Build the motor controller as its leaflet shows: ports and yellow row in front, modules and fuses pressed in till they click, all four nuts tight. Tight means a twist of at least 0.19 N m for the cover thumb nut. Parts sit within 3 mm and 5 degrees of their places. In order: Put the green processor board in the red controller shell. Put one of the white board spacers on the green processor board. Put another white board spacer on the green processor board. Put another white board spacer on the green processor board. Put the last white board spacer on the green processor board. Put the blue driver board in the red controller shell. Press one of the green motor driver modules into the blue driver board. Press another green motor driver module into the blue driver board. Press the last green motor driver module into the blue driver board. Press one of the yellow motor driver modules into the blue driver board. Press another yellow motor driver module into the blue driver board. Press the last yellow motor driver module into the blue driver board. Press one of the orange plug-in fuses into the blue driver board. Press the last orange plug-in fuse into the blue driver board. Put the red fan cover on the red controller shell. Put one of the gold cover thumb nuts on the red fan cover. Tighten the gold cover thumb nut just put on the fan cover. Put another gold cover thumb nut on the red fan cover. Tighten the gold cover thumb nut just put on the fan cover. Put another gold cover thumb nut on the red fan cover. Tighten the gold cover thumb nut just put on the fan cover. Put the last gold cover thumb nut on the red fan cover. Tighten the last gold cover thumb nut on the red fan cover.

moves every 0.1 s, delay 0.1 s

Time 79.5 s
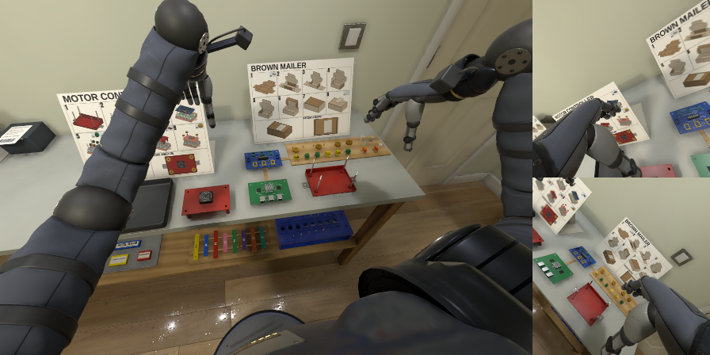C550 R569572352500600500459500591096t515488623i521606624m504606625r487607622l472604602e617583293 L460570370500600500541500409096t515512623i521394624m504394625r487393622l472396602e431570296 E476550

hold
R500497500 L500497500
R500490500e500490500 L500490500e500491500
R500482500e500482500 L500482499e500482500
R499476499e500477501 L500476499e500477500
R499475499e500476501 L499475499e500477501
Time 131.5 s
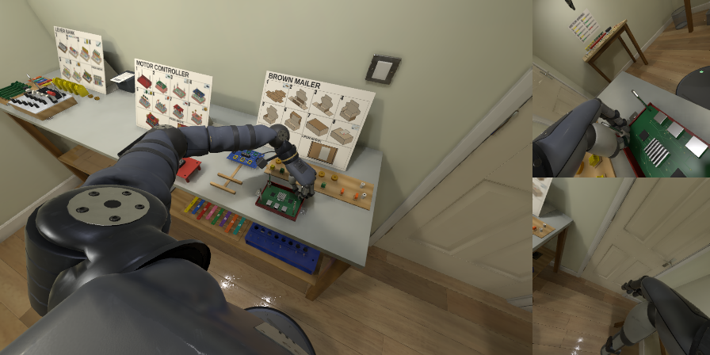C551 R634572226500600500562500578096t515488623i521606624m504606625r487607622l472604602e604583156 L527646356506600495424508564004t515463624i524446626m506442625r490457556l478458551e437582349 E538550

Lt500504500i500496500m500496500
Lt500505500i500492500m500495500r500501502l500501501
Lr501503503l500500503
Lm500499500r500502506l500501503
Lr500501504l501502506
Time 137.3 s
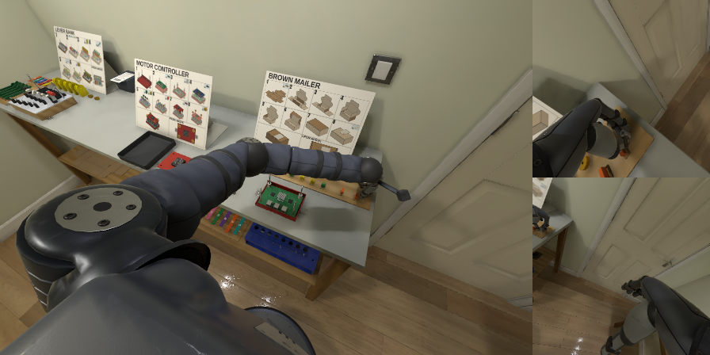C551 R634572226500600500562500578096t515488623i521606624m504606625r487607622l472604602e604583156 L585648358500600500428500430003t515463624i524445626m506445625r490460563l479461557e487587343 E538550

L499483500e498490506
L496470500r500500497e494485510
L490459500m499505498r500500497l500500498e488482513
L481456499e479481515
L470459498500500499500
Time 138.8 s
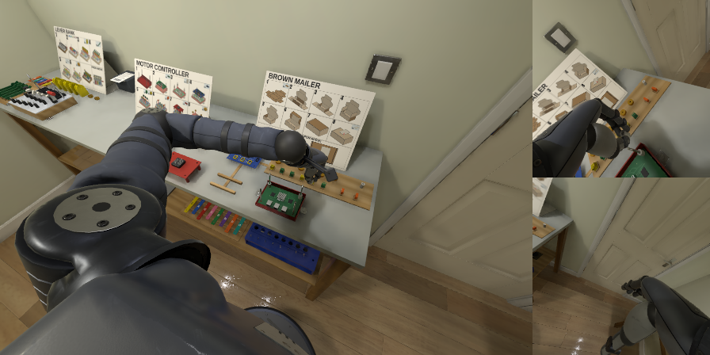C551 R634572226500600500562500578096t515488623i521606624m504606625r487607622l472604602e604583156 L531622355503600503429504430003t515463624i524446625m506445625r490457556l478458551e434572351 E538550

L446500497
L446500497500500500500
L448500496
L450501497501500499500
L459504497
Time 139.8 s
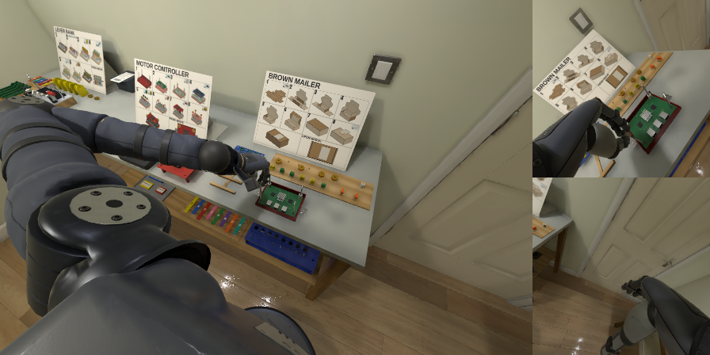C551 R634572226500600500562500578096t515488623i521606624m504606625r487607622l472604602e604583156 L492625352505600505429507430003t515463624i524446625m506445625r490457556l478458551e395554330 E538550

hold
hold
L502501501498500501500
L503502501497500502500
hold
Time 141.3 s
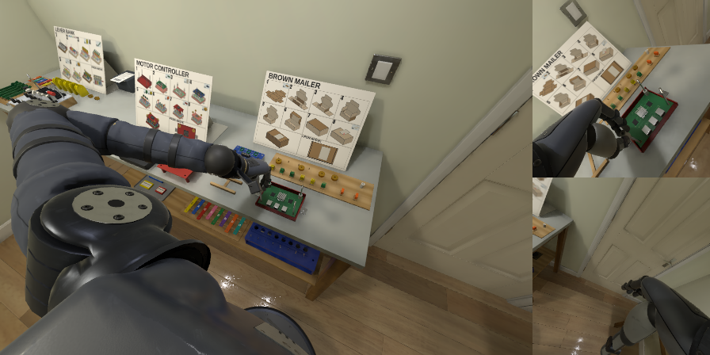C551 R634572226500600500562500578096t515488623i521606624m504606625r487607622l472604602e604583156 L493631353503600501429503430003t515463624i524446625m506445625r490457556l478458551e398557332 E538550

L500503500
L500502500
hold
hold
hold
L499510500
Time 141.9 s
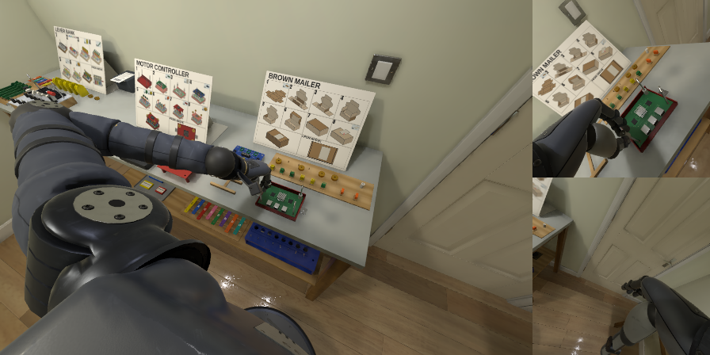C551 R634572226500600500562500578096t515488623i521606624m504606625r487607622l472604602e604583156 L493632353503600501429503430003t515463624i524446625m506445625r490457556l478458551e398557332 E538550

L499521500
L500527500
L500526500
L500520500
L500514499
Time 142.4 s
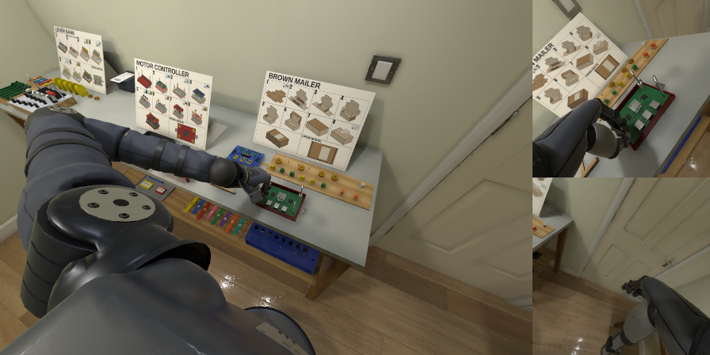C551 R634572226500600500562500578096t515488623i521606624m504606625r487607622l472604602e604583156 L493642353503600501429503430003t515463624i524446625m506445625r490457556l478458551e400561334 E538550

L500507499
L500502500
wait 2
Lt501494498i499503499m500502499
Lt500501500i500501500m500501500
Lt500502500i500498500m500498500
Lt500503500i500497500m500497500
L500500500t500503500i500496500m500496500
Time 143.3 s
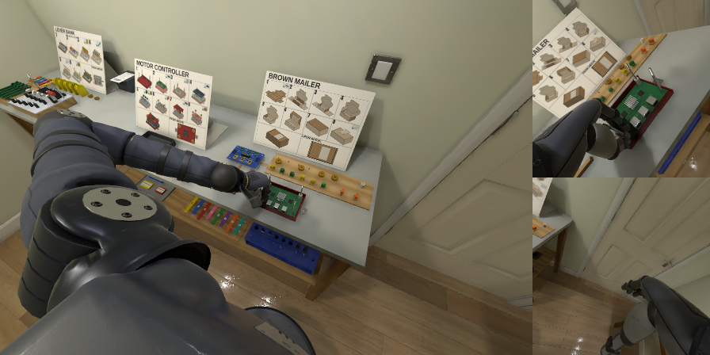C551 R634572226500600500562500578096t515488623i521606624m504606625r487607622l472604602e604583156 L493646353503600501429503430006t515466624i524444626m506444625r490457556l478458551e401563334 E538550

Lt500504500i500493500m500494500r500501502l500501501
Lt500502500r500502504l500502504
Lr500501503l500501503
Lr500503504l501501505
Lr500501506l501501504
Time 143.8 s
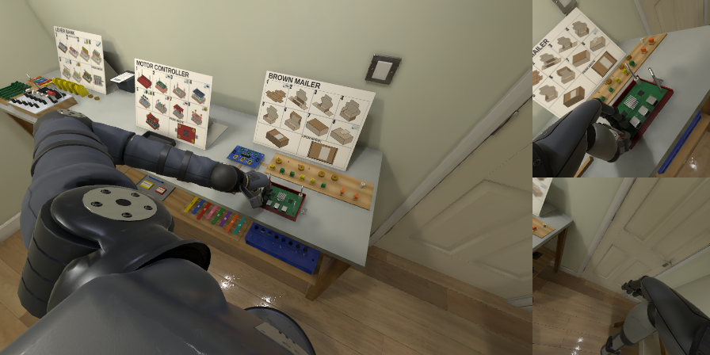C551 R634572226500600500562500578096t515488623i521606624m504606625r487607622l472604602e604583156 L493646353503600501429503430016t514469624i524437626m506438625r490459560l478460554e401563334 E538550

Lr500501505l501501504
hold
L500499500r500500502
Ll500500501
L500493500
L500483500
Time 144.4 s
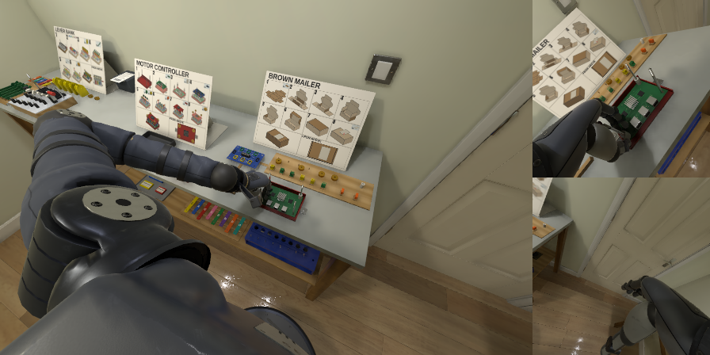C551 R634572226500600500562500578096t515488623i521606624m504606625r487607622l472604602e604583156 L493646353503600501429503430016t515469624i524437626m506438625r490460566l479461559e401563334 E538550

L499469500
L499457500
L502449501
L505448501
L518458503500502501500
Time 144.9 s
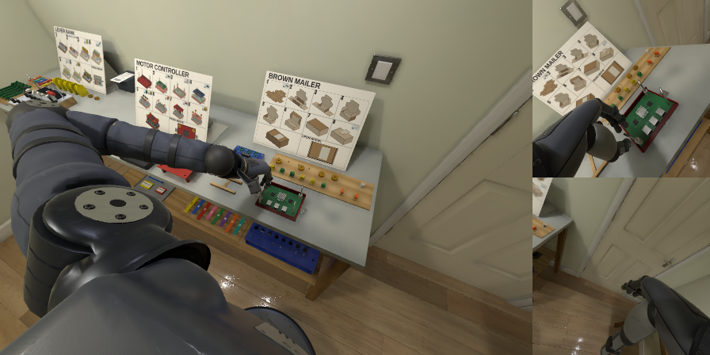C551 R634572226500600500562500578096t515488623i521606624m504606625r487607622l472604602e604583156 L493628353503600502429503430016t515469624i524437626m506438625r490460566l479461560e397556331 E538550

L536477506500504501500e527513525
L550492510499506500500e542520534
L554498512499506500500e548522533
L554500510500505501500e549523529
L554499509501505500500e552518525
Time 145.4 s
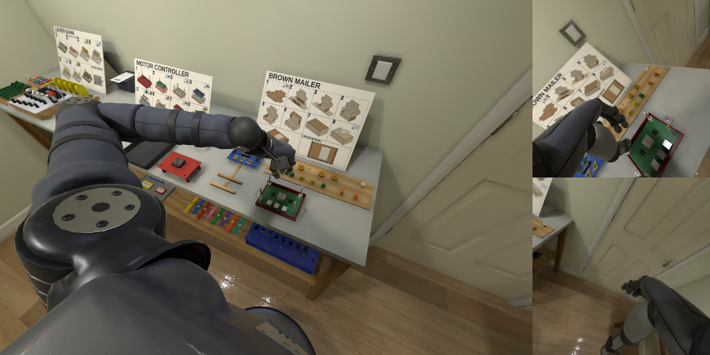C551 R634572226500600500562500578096t515488623i521606624m504606625r487607622l472604602e604583156 L512616356502600500424502435016t515469624i524437626m506438625r490460566l479461560e411562343 E538550

L554499509500506500500
L553500510500506500500
L553500510500506500500
L554500510500505500500
L554500510500505500500
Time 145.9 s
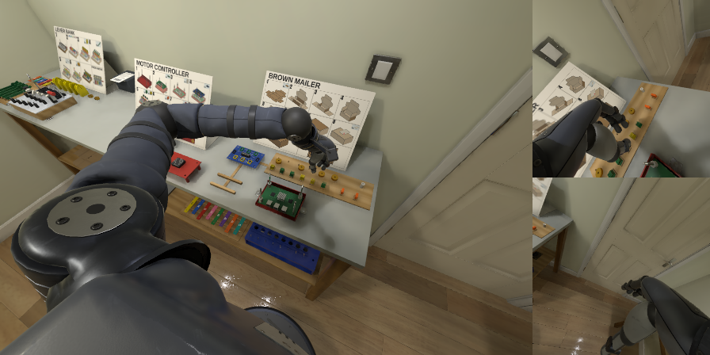C551 R634572226500600500562500578096t515488623i521606624m504606625r487607622l472604602e604583156 L541616361501600500417501444016t515469624i524437626m506438625r490460566l479461560e439569353 E538550

L553500510501506500500
L553500510501506500500e551499500
L553500510500505500500e551497497
L552504510500505499500e551499493
L550511510501505499500
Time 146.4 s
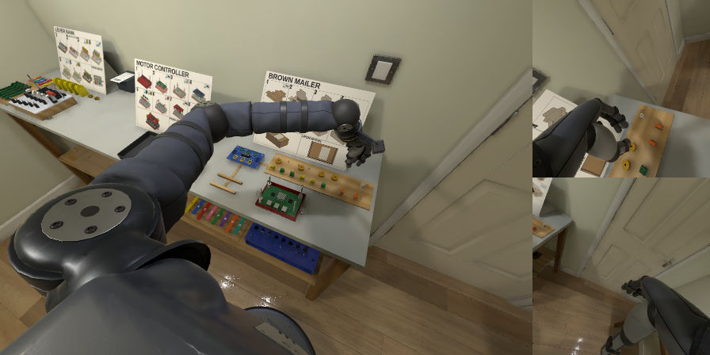C551 R634572226500600500562500578096t515488623i521606624m504606625r487607622l472604602e604583156 L570616367500600499412499453016t515469624i524437626m506438625r490460566l479461560e467570354 E538550

L541523508501504500500
L525538505501503500500
L511544503
L502539503t500501500
L499531502
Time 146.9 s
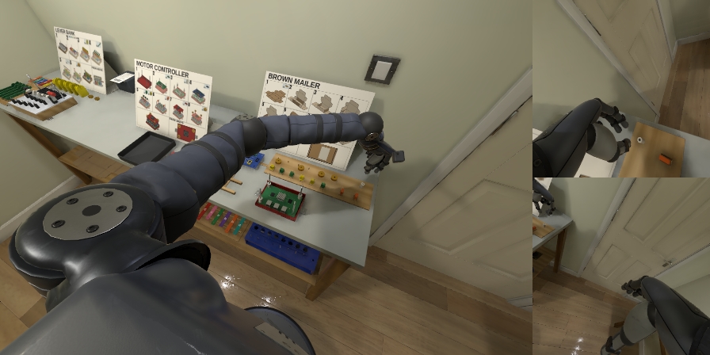C551 R634573226500600500562500578096t515488623i521606624m504606625r487607622l472604602e603583156 L588630370499600500409499459016t515469624i524437626m506438625r490460566l479461560e486576348 E538550

L499525500
L499517500
hold
hold
L499500500
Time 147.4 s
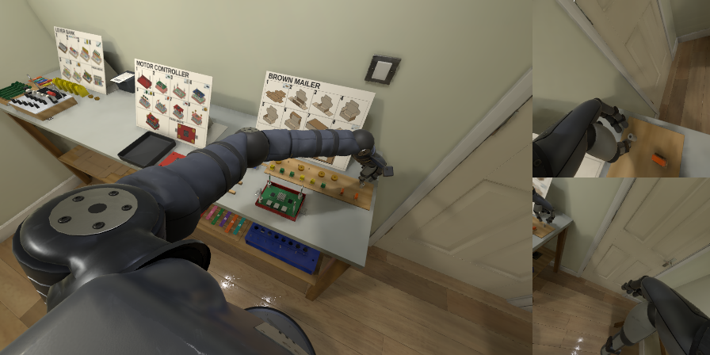C551 R634573226500600500562500578096t515488623i521606624m504606625r487607622l472604602e604583156 L588641370500600500409500459017t514470624i524437626m506438625r490460566l479461560e488581345 E538550

hold
L500504500
L500511500
L500516499
L500516500e503504497
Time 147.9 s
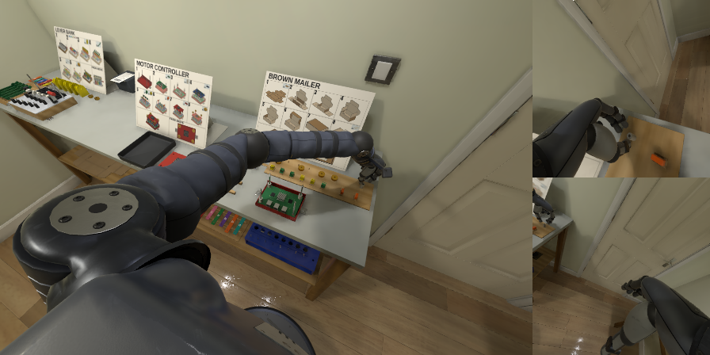C551 R634572226500600500562500578096t515488623i521606624m504606625r487607622l472604602e604583156 L588643370500600500409500459017t514470624i524437626m506438625r490460566l479461560e488582345 E538550

L500511500
L500505500
hold
hold
Lt501496500i500505500m501503500
Lm501504500
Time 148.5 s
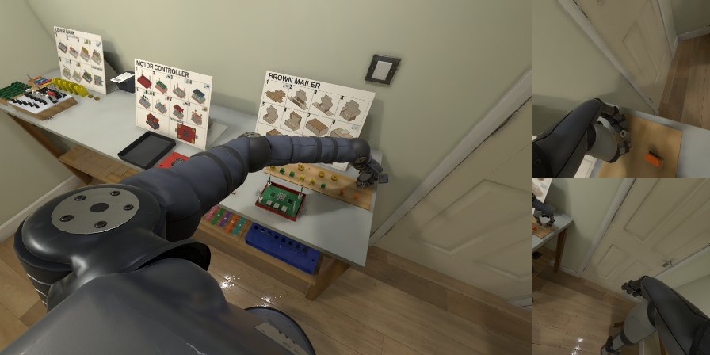C551 R634572226500600500562500578096t515488623i521606624m504606625r487607622l472604602e604583156 L588648370500600500409500459017t514470624i524437626m506438625r490460566l479461560e489584344 E538550

Lt500496500i499506500
Lt500496500i499506499m500504500
Lt500496500i500506499m500504500
Lt500498500i500506500m500505500
Lt500499500i499500500m499500500
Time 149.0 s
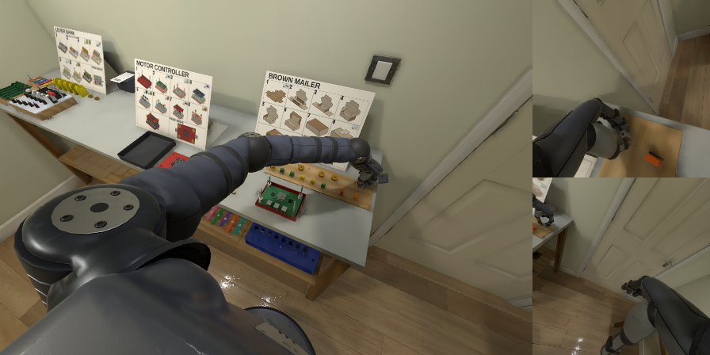C551 R634572226500600500562500578096t515488623i521606624m504606625r487607622l472604602e604583156 L588648370500600500409500459007t515465624i524444625m507443625r490460566l479461560e489584344 E538550

Lt501494498i499501499m499501499r500500499l500500499
Lt502489497i499503498m499502498r500500497l500500497
Lt502488496i499505498m500504498l501500497
Li499506498r500500497
L500498500i498507497m500505498r500500497l501499497
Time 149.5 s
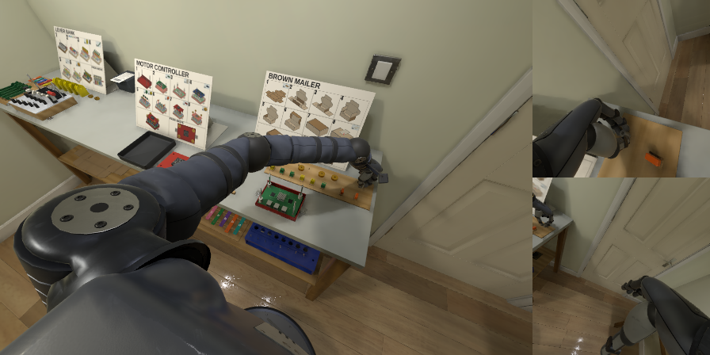C551 R634572226500600500562500578096t515488623i521606624m504606625r487607622l472604602e604583156 L588648370500600500409500459004t515463624i524444626m506444625r490460564l479461557e489584344 E538550

L499488500t501491497r500500497
L498475499r500500497
L493462497r500500497l500500498
L486455494500501499500
L474456489r500499497l500500498e467482518
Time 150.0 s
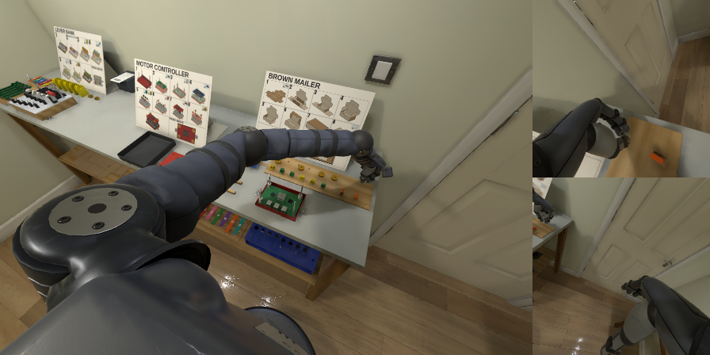C551 R634572226500600500562500578096t515488623i521606624m504606625r487607622l472604602e604583156 L586639369500600500409500459003t515463624i523445625m506444625r490460560l479460554e485580346 E538550

L464464484500501499500e458484517
L456476480500502499500
L451487478r499499499l500499499
L448495477500502500500
L448499476500502500500
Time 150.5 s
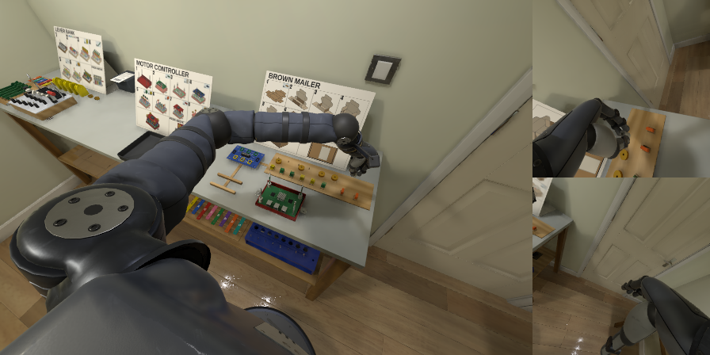C551 R634572226500600500562500578096t515488623i521606624m504606625r487607622l472604602e604583156 L568622361503600502408503461003t515463624i523445625m506444625r490459557l479460552e463574354 E538550

L448501476500502499500r500498499l500499499
L448501476499502499500e448494494
L448501476499502499500e448490491
L448501477500502500500
L449502477500502500500
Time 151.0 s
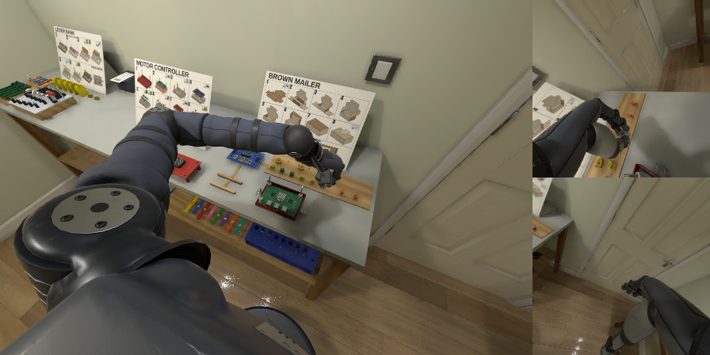C551 R634572226500600500562500578096t515488623i521606624m504606625r487607622l472604602e604583156 L540622349505600502407506464003t515463624i523445625m506444625r490457556l478458551e435572352 E538550

L454502479500502499500
L467506485
L481510491
L493509496499501501500
hold
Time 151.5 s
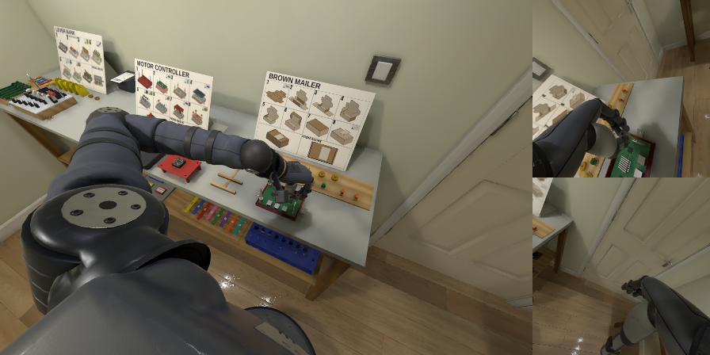C551 R634572226500600500562500578096t515488623i521606624m504606625r487607622l472604602e604583156 L521624340507600503406507466003t515463624i523445625m506444625r490457556l478458551e416568344 E538550

hold
hold
L499501500500500501500
L500504501499500502500
L501507501
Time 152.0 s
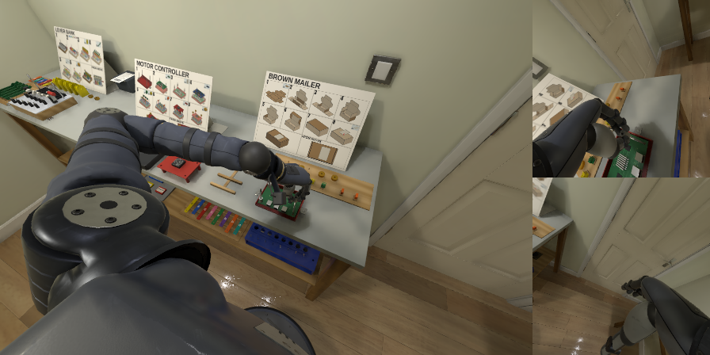C551 R634572226500600500562500578096t515488623i521606624m504606625r487607622l472604602e604583156 L520625339505600502406506466003t515463624i523445625m506444625r490457556l478458551e415568344 E538550

L501509501499500501500
L500511500
L499511500
L499509500
L500506500
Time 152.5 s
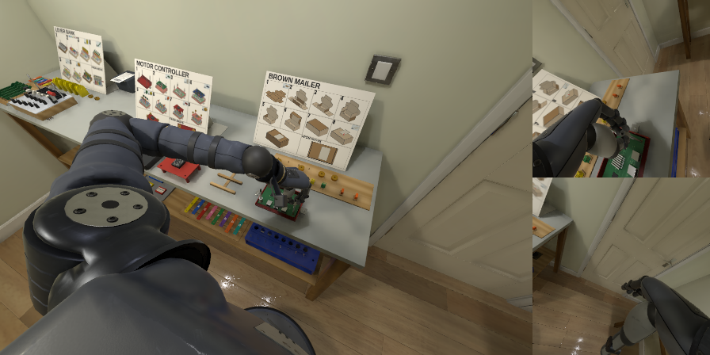C551 R634572226500600500562500578096t515488623i521606624m504606625r487607622l472604602e604583156 L520630340504600501406504467003t515463624i523445625m506444625r490457556l478458551e416570344 E538550

L501504500
L500503500
hold
hold
L500500500
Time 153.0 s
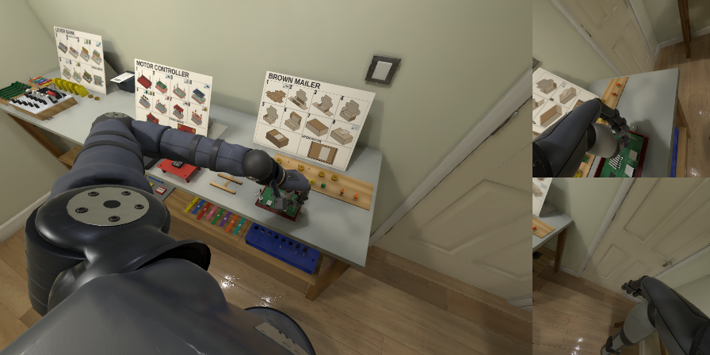C551 R634572226500600500562500578096t515488623i521606624m504606625r487607622l472604602e604583156 L520632340504600501406504466003t515463624i523445625m506444625r490457556l478458551e416571344 E538550

hold
L500502500t500490497i499507498
L500510499
L500520499
L500526500t501492498i499505498m500503499
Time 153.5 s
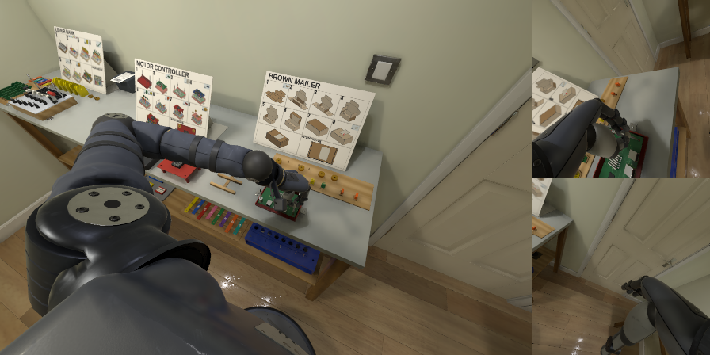C551 R634572226500600500562500578096t515488623i521606624m504606625r487607622l472604602e604583156 L520634340504600501406504467003t514463624i524446625m506444625r490457556l478458551e417572344 E538550

L500526500501500500500t501494498i499504498
L500521500t502493498
L499514500
L499507500l500500501
hold
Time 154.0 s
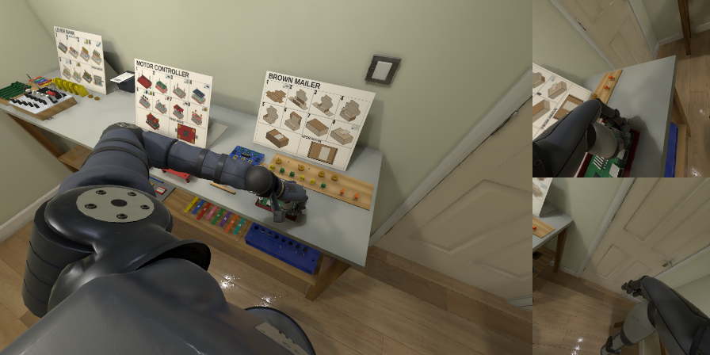C551 R634572226500600500562500578096t515488623i521606624m504606625r487607622l472604602e604583156 L520646340504600501406504467004t514464624i524446625m506444625r490457556l478458551e418577343 E538550

hold
Lt501497499i499502499m500502499
L500500500t500501500i500501500m500501500l500500499
Lt500502500i500499500m500498500
Lt500503500i500497500m500497500
Lt500503500i500496500m500496500
Lt500507500i501490500m500491500r500501502l501501502
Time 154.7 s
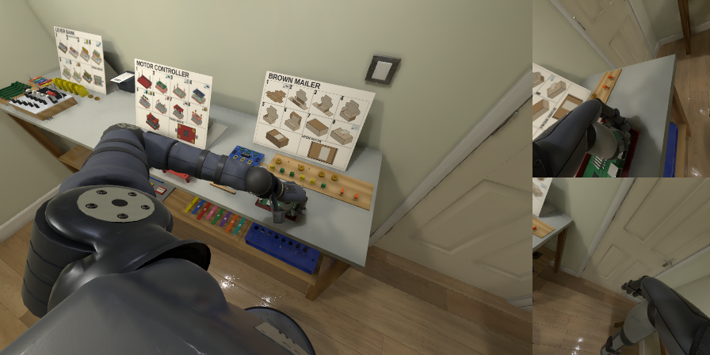C551 R634572226500600500562500578096t515488623i521606624m504606625r487607622l472604602e604583156 L520646340503600502406504467008t514466624i524443625m506442625r490457556l478458550e418577343 E538550

Lt501515500i500483500m500484500r500500504l501501503
Lt501516500i500481500m500483500r500501504l501502506
Lr500502506l500501504
Lr500502505
Lr500500503l500500502
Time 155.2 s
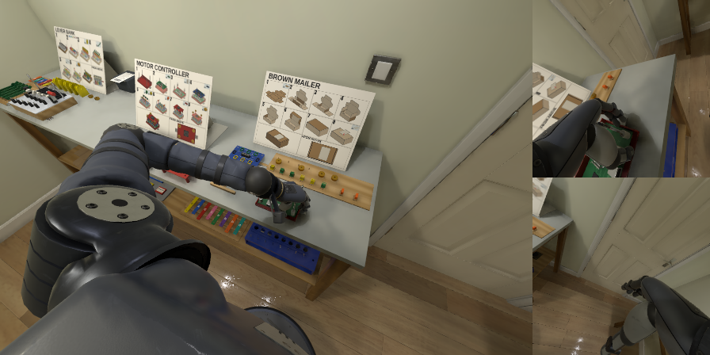C551 R634572226500600500562500578096t515488623i521606624m504606625r487607622l472604602e604583156 L520646340504600502406504467045t514483624i524422625m506423625r490459562l478460556e418577343 E538550

Li499500500r500500502
Lr500500502
Ll501500502
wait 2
L500499500l500501501
hold
L499493501
L498484503500501500500
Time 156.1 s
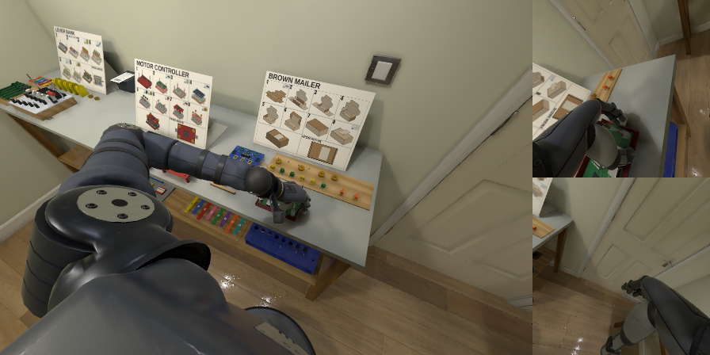C551 R634572226500600500562500578096t515488623i521606624m504606625r487607622l472604602e604583156 L520646340504600502406504467047t514484624i523422625m506422625r490459566l479461560e418577343 E538550

L492480513500505500500
L482484528499509501500
L475490539499512501500
L473495544500514501500
L473499545500514500500
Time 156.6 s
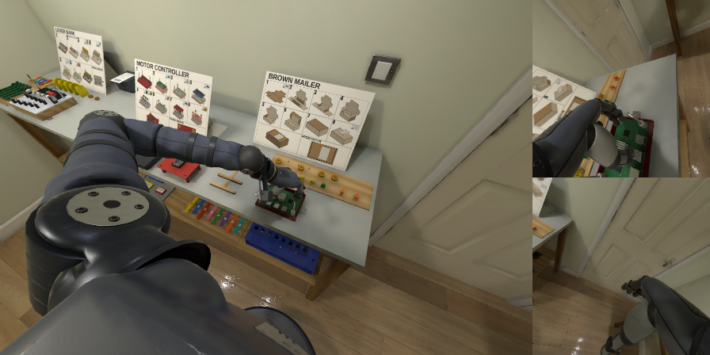C551 R634572226500600500562500578096t515488623i521606624m504606625r487607622l472604602e604583156 L513638350502600500403503478047t514484624i523422625m506422625r490459566l478461560e412567342 E538550

L473500545500514500500
L472500545500514501500
L472500545500515501500
L472500545500516501500
L472500545500516500500e513505508
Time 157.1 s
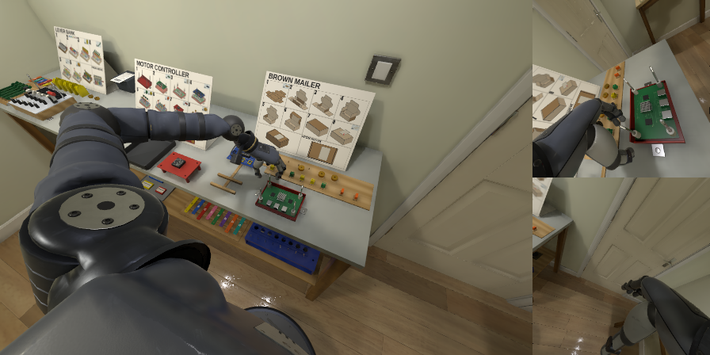C551 R634572226500600500562500578096t515488623i521606624m504606625r487607622l472604602e604583156 L498638374501600500400501503047t514484624i523422625m506422625r490459566l478461560e409563341 E538550

L472500546500515500500e518505511
L472500546500515501500
L473500545501515501500
L475500541501513501500
L477501536501511501500
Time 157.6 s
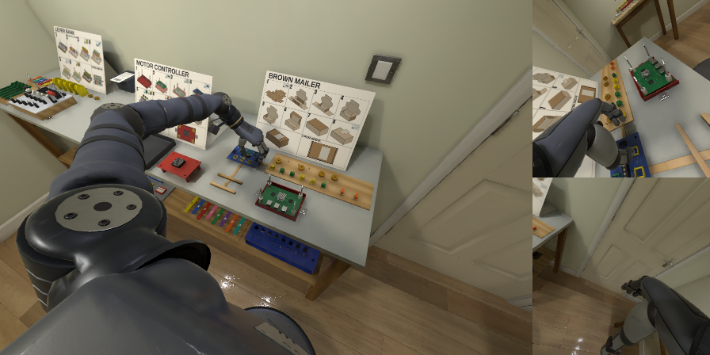C551 R634572226500600500562500578096t515488623i521606624m504606625r487607622l472604602e604583156 L484638398501600500405501531047t514484624i523422625m506422625r490459566l478461560e420567347 E538550

L483506525500508501500
L490510515500505502500
L496509507501503502500
L499503502501501501500
L499500500
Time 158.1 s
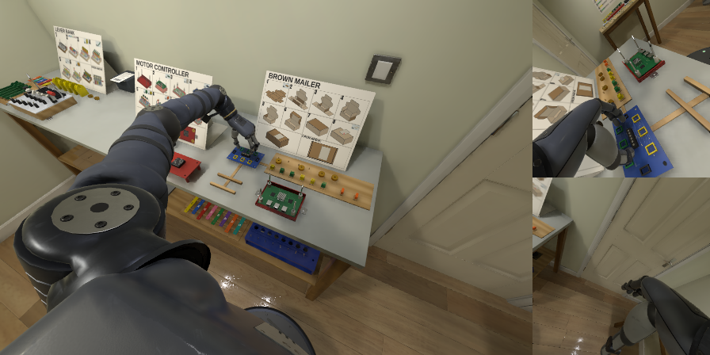C551 R634572226500600500562500578096t515488623i521606624m504606625r487607622l472604602e604583156 L476640410500600499410501543047t514484624i523422625m506422625r490459566l478461560e436572352 E538550

L499500500
hold
L500502500
L500508500
L500514499
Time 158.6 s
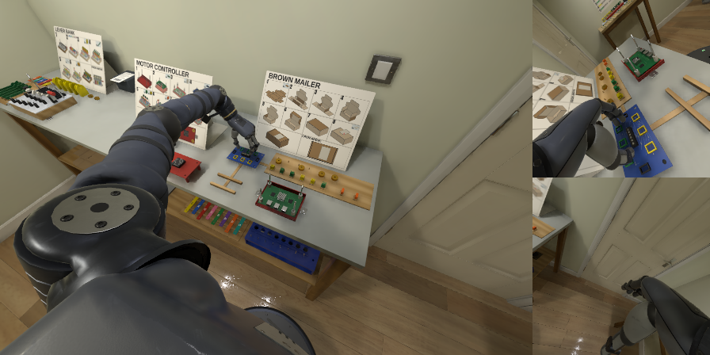C551 R634572226500600500562500578096t515488623i521606624m504606625r487607622l472604602e604583156 L476641410500600500410500543047t514484624i523422625m506422625r490459566l478461560e436572352 E538550

L500516499
L500514500
L500508500
hold
hold
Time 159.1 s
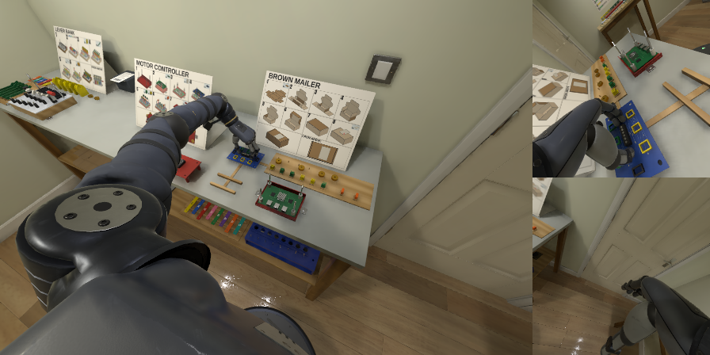C551 R634572226500600500562500578096t515488623i521606624m504606625r487607622l472604602e604583156 L476647410500600500410500543047t514484624i523422625m506422625r490459566l478461560e440575352 E538550

hold
L500500500t501495500i500505500m500505500
hold
Lm500505500
Lt500496500i500504500m500505500
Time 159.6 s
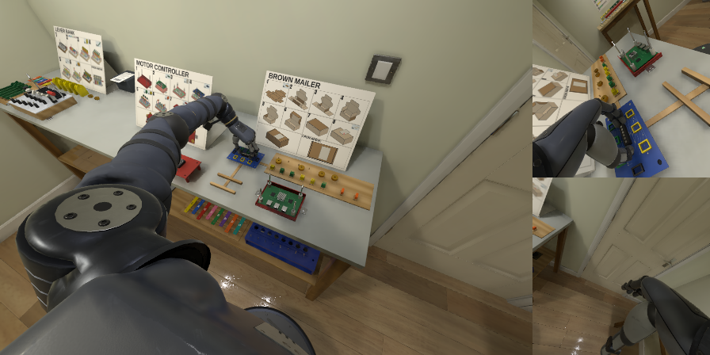C551 R634572226500600500562500578096t515488623i521606624m504606625r487607622l472604602e604583156 L476647410500600500410500543039t515480624i523426625m506426625r490459566l478461560e440575352 E538550

Li500504500m500505500
Lt500501500m500499500
Lt500497499i501500500m500501499
Lt501490498i500502499m500504498r500500498l501499498
Lt501486497i499503499m500506498r500500497
Lt500490499m500505499l501499497
Li499504500r500500497
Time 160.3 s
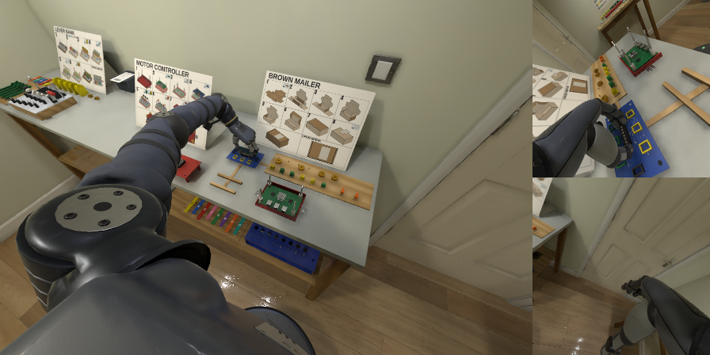C551 R634572226500600500562500578096t515488623i521606624m504606625r487607622l472604602e604583156 L476648410500600500410500543035t515478624i524428625m506428625r490459564l479461558e440575352 E538550

L500493499i500505500m500506499r500500497l500500498
L501482499l500500498
L503468496t501490498r500500497l500500498e477481499
L506456490l500499498e470475498
L512454480t501488497i499505498m500506498r500499497l500499498
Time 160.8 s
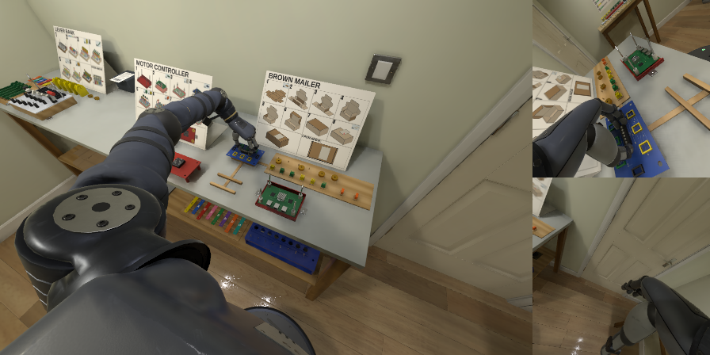C551 R634572226500600500562500578096t515488623i521606624m504606625r487607622l472604602e604583156 L477641409500600500410500543035t515479624i524428626m506429625r490460560l479460555e434571351 E538550

L519461469t501487497i499506498m500507498l500499498
L525473460r500499498l500499498
L528485455i499506499l500499498
L530494452r499499499
L530498451
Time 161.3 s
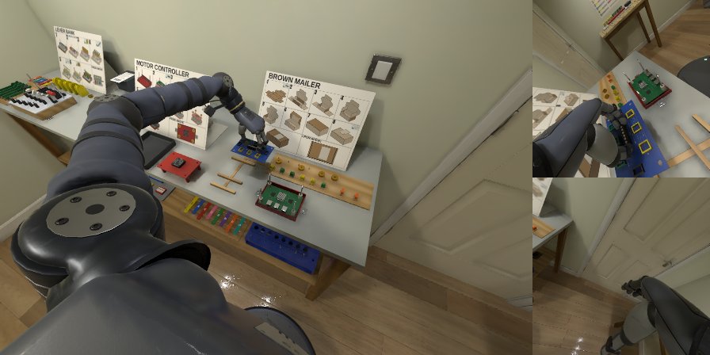C551 R634572226500600500562500578096t515488623i521606624m504606625r487607622l472604602e604583156 L487623392500600501410499543034t515478624i524428625m506429625r490458557l478458552e418562347 E538550

L530499451e492495496
L530499452
L530500453
L529500454
L524503462
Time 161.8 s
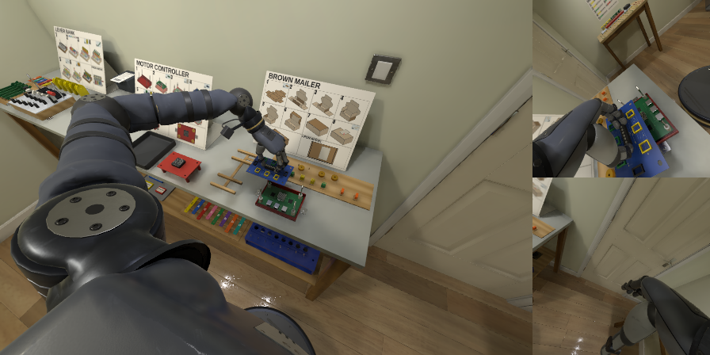C551 R634572226500600500562500578096t515488623i521606624m504606625r487607622l472604602e604583156 L503623367500600500410499543034t515478624i524428625m506429625r490458556l478458551e414561345 E538550

L515508475
L507510488
L502505496
hold
hold
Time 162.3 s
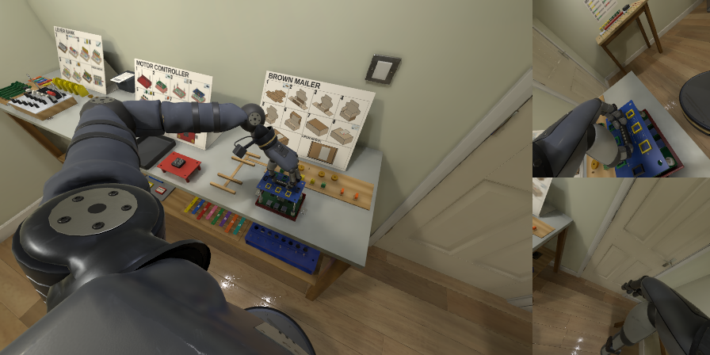C551 R634572226500600500562500578096t515488623i521606624m504606625r487607622l472604602e604583156 L510626355500600500410500543034t515478624i524428625m506429625r490458556l478458551e416563345 E538550

L500500500
L500503500
L501507499500500499500
L501511499501500499500
L500513499
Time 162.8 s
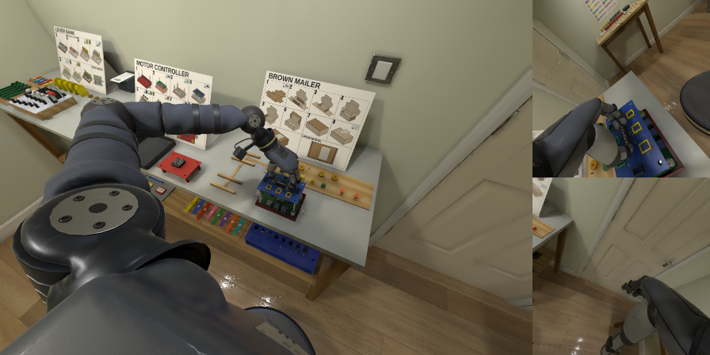C551 R634572226500600500562500578096t515488623i521606624m504606625r487607622l472604602e604583156 L511628354501600500410501543034t515478624i524428625m506429625r490458556l478458551e416563345 E538550

L500511500
L500508500
L500505500
L500503500
L500502500
